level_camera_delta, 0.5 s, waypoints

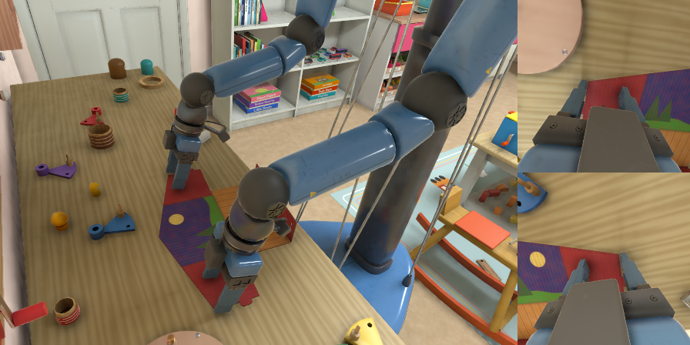R -168 543 681, -26 95 -16, -39 4 92, 60. L -36 542 369, -29 95 -7, -39 -5 92, 61. Camera 560, 4 61 79, 100 -7 0

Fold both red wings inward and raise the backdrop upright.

R503502494499500498499 L498499501501500500499
